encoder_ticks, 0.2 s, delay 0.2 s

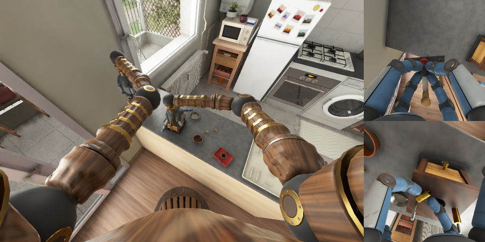R joints 15 66 -102 80 58 -82 39, 685 6 1014, 10 -16 -98, 84 55 0, 24, tips 0 -22 163, 146 0 157, 0 22 163, -146 0 158. L joints -21 71 78 60 -68 -90 83, 852 344 1172, -1 0 -100, 50 -86 0, 17, tips 0 17 178, 17 0 178, 0 -20 179, -19 0 179. Torso joints 633. Base. Camera 113 -2 1865, 56 -2 -83, -4 -100 0
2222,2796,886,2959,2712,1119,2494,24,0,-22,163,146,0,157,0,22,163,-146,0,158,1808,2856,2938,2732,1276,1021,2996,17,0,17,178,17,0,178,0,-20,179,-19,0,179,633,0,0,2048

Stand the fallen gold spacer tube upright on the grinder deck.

2223,2793,885,2959,2710,1120,2494,24,0,-22,163,146,0,157,0,22,163,-147,0,157,1808,2857,2938,2733,1275,1020,2996,2,-2,7,172,0,-4,169,-5,15,153,11,-10,159,633,0,0,2048
